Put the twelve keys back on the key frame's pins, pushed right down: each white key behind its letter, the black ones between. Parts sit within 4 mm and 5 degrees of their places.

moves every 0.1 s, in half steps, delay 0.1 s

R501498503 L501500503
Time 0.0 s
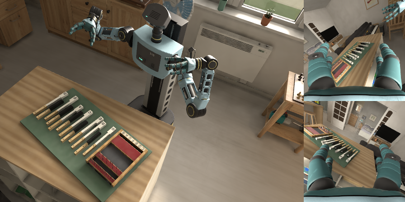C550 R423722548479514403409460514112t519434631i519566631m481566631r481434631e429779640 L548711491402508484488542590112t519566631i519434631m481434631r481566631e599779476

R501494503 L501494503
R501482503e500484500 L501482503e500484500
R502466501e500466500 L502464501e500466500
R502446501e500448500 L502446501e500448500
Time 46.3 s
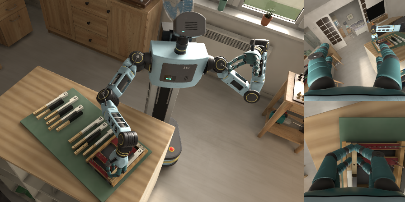C550 R488778371475593471422498563000t519494630i519506630m481511631r481489631e472746455 L632686471440508420429542557112t519566631i519434631m481434631r481566631e680754497

R499502504497500501500t500499500i500501500m500501500r500499500
R499502504t500497500i500504500m500503500r500497500
R499502504497500501500t500495500i500506500m500505500r500496500
Rt500493501i500508501m500506500r500495500
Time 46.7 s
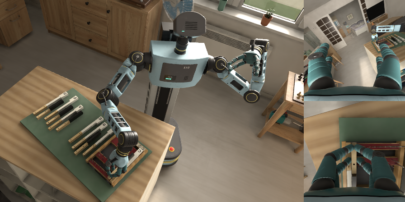C550 R488778371474592471422498563000t519492630i519508630m481513631r481486631e471746455 L632686472440508420429542557112t519566631i519434631m481434631r481566631e680754497

R497500501t500494501i500507501m500503500r500494500
R497490501t500496501
R496478501r500495501
R484476505501500496500r500498501
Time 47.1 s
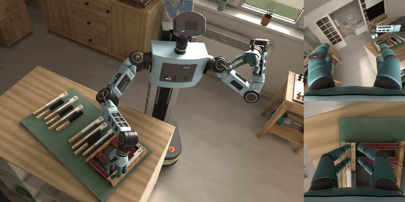C550 R487778371474592470422498563014t519485631i519515631m481516631r481481631e471746455 L632686471440508420429542557112t519566631i519434631m481434631r481566631e679754497

R469486511504500493500t500499500i500501500r500503500
R469502511504500493500r500504500
R479516508
R490520505
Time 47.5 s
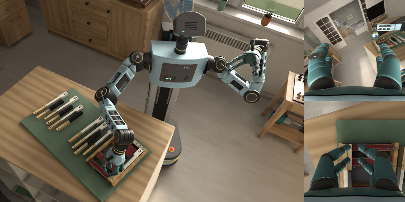C550 R484776372477593472422500563016t519484631i519516631m481516631r481482631e469745456 L632686472440508420429542557112t519566631i519434631m481434631r481566631e679754497

R497516503501500498500
R499510502
hold
hold
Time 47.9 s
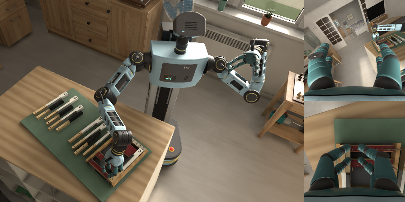C550 R483778372477593472422500563016t519484631i519516631m481516631r481484631e468746457 L632686471440508420429542557112t519566631i519434631m481434631r481566631e679754497

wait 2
R499502502
R498492506497500503500
R495474509491500508500
R478462525486500512500
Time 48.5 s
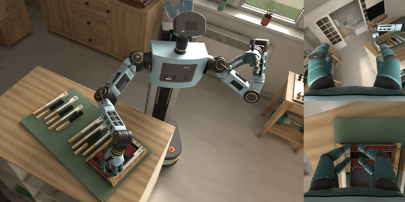C550 R483778372477593472422500563016t519484631i519516631m481516631r481484631e468746457 L632686471440508420429542557112t519566631i519434631m481434631r481566631e679754497

R453458544481500515500
R425468567478500516500
R406480582480500517500
R396490591480500517500
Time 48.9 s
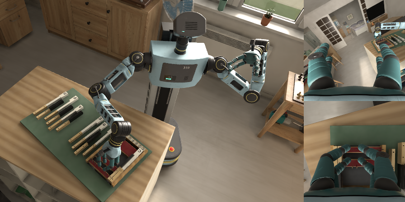C550 R478773377471588463422500563016t519484631i519516631m481516631r481484631e460746463 L632686471440508420429542557112t519566631i519434631m481434631r481566631e679754497

R391494594483500516500
R391496594483500516500
R391496594485500514500
R391498594488500511500
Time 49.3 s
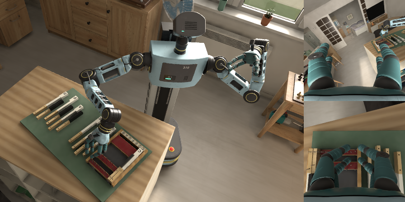C550 R459771392463580453422501563016t519484631i519516631m481516631r481484631e444741482 L632686471440508420429542557112t519566631i519434631m481434631r481566631e679754496

R391498594
R391498594
R390498591
R390498591
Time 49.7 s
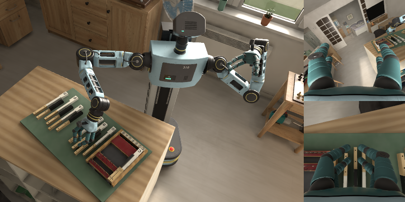C550 R444771405460576449422500562016t519484631i519516631m481517631r481484631e436723503 L632686472440508420429542557112t519566631i519434631m481434631r481566631e679754496

R388498591
R388496591503502497500
R388498591508502494500
R386498590511502491500
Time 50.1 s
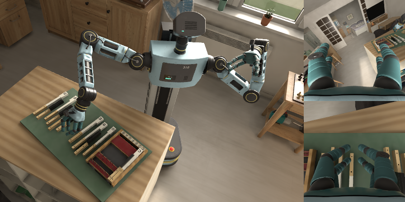C550 R424771420460577450422500562016t519484631i519516631m481517631r481484631e439706519 L632686472440508420429542557112t519566631i519434631m481434631r481566631e679754496

R387498588514500490500
R385498588514500490500e516486543
R385498588514500490500
R387498588514500490500
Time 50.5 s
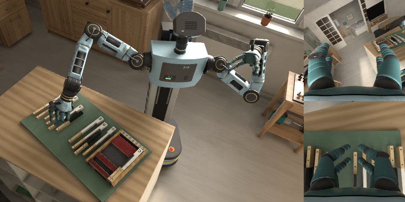C550 R406772434465582456422500563016t519484631i519516631m481517631r481484631e443700527 L632686471440508420429542557112t519566631i519434631m481434631r481566631e679754496

R387500588514500490500
R389504587516500488500
R392512584516500488500
R403524577517500486500
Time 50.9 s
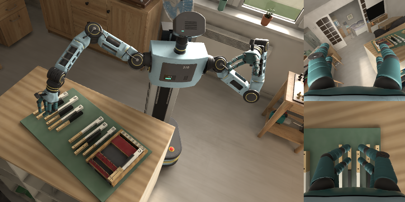C550 R388772448470588462422500563016t519484631i519516631m481517631r481484631e443702532 L632686472440508420429542557112t519566631i519434631m481434631r481566631e679754497

R417534564516500488500
R436536549514500490500
R454530534513500493500
R472522523
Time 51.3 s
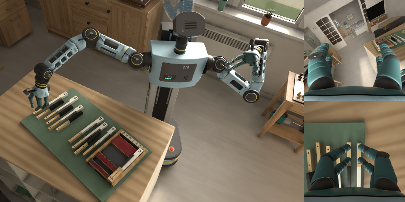C550 R375777458477592469422501562016t519484631i519516631m481517631r481484631e440708529 L631686472440508420429542557112t519566631i519434631m481434631r481566631e679754497

R486518512
R496512507
R499506504
hold
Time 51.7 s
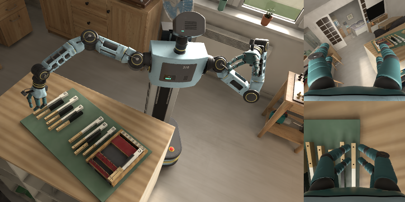C550 R373780460478593472422500562016t519484631i519516631m481517631r481484631e439711526 L631686472440508420429542557112t519566631i519434631m481434631r481566631e679754497

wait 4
R504498501
hold
hold
R502498501
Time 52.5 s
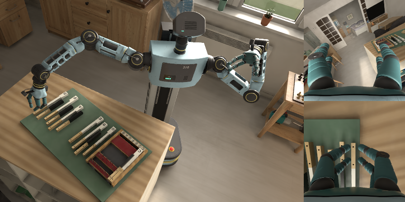C550 R373780460478593472422500562016t519484631i519516631m481517631r481484631e439711527 L631686472440508420429542557112t519566631i519434631m481434631r481566631e679754497

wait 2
R504510501
R504522499
R504530499
R502530501
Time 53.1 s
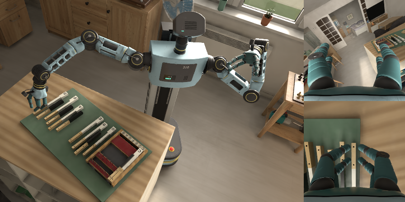C550 R373782460477593472422500562016t519484631i519516631m481517631r481484631e439711526 L631686472440508420429542557112t519566631i519434631m481434631r481566631e679754497

R502526501
R501522503
hold
R501506503
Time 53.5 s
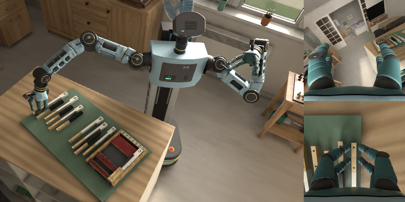C550 R373786459478593472422500562016t519484631i519516631m481517631r481484631e439712525 L631686472440508420429542557112t519566631i519434631m481434631r481566631e679754497

R501502503500502500500
hold
hold
R502498501
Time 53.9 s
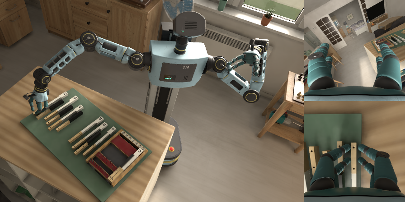C550 R373788460477593472422500563016t519484631i519516631m481517631r481484631e438712525 L631686472440508420429542557112t519566631i519434631m481434631r481566631e679754497

Rt500504500i500495500m500494500r500505500
R502500501
Rt500504500i500495500m500494500r500505500
Rt500505500i500495500m500499500r500501500
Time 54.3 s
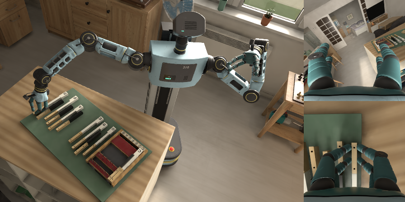C550 R373788459477593472422500563009t519487631i519512631m481513632r481486631e438712525 L631686472440508420429542557112t519566631i519434631m481434631r481566631e679754497

Ri500495500
Rt500505500i500495500r500500499
Rt500505500i500495500m500499499
Rt500501500i500499499m500496499r500503499
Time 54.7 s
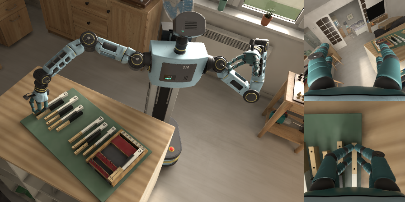C550 R373788459477593472422500563000t519492631i519508631m481514632r481486632e438712525 L631686472440508420429542557112t519566631i519434631m481434631r481566631e679754497

Rt500507496i500487493m500483493r500516494
Rt500515491i500475485m500472485r500527486
Rt500517489i500473482m500470482r500530483
Rt500514492i500478486m500475486r500524487
hold
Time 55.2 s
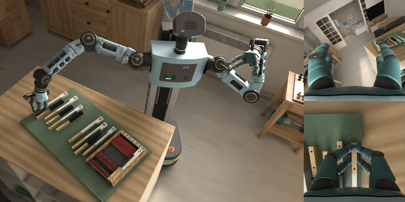C550 R373788459477593472422500563000t519493630i519506630m481511631r481488631e438712525 L631686472440508420429542557112t519566631i519434631m481434631r481566631e679754497

R501490503i500478487
R501478503
R501452503
R504428499
